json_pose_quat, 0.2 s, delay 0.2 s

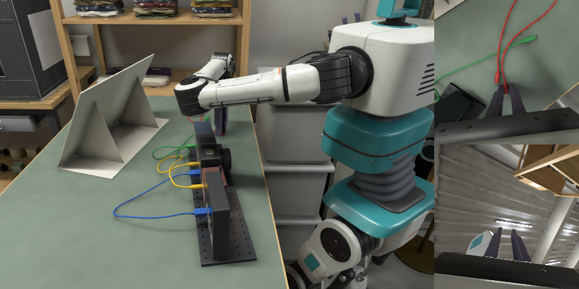R 285 -131 406, 16 36 92, 62 69 -38, 26. L 481 223 13, 0 0 -100, 38 -93 0, 17. Base. Camera -362 783 549, 73 -47 -51, -54 -84 1
{"right": {"position": [0.285, -0.131, 0.406], "rotation": [0.920, -0.200, 0.012, -0.338], "gripper": 0.026}, "left": {"position": [0.481, 0.223, 0.013], "rotation": [0.001, -0.982, -0.191, 0.001], "gripper": 0.017}, "base": [0.000, 0.000, 0.000]}

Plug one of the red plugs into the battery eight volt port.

{"left": {"position": [0.486, 0.225, 0.012], "rotation": [0.000, -0.982, -0.191, 0.000]}}
